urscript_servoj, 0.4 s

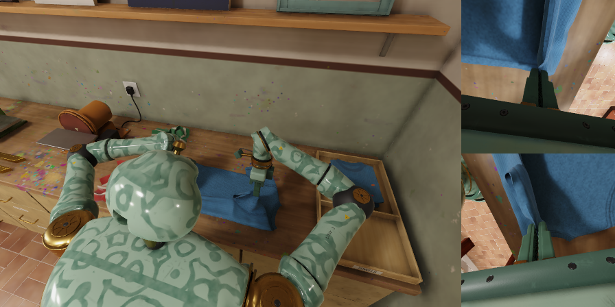R joints 110 35 -84 103 -117 128 -65, 461 -139 108, -21 0 -98, 98 1 -21, 4. L joints 102 47 -83 119 143 -122 25, 419 188 53, -18 0 -98, -98 -1 18, 2. Torso joints 218. Base. Camera -14 -197 738, 69 23 -68, 30 -95 -1
servoj([1.9158, 0.6051, -1.4645, 1.8038, -2.0433, 2.2305, -1.1287]) # right
rq_move(246) # right
servoj([1.7745, 0.8238, -1.4535, 2.0747, 2.4972, -2.1238, 0.4366]) # left
rq_move(249) # left
set_torso([0.218])
set_base([0.000, 0.000, 0.0000])

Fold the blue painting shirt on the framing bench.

servoj([1.8390, 0.5694, -1.4910, 1.6891, -2.0864, 2.2045, -1.2051]) # right
rq_move(242) # right
servoj([1.7390, 0.8058, -1.4559, 2.0117, 2.4787, -2.1259, 0.3917]) # left
rq_move(255) # left
set_base([0.000, 0.000, 0.0001])
